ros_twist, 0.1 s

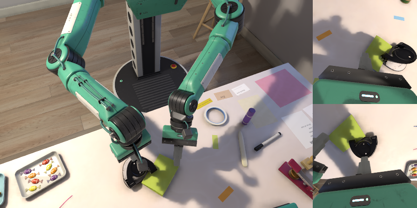R 745 -341 103, -1 0 -100, 24 -97 0, 0. L 797 -208 60, 55 -28 -79, -46 -89 0, 0. Camera 1044 -384 808, -54 22 -81, 36 93 1

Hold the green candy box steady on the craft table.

right_twist: {linear: {x: 0.005, y: 0.011, z: -0.020}, angular: {x: 0.00, y: 0.00, z: 0.00}}
right_gripper: {position: 0.000}
left_twist: {linear: {x: -0.010, y: 0.000, z: -0.056}, angular: {x: 0.00, y: 0.00, z: 0.00}}
left_gripper: {position: 0.000}
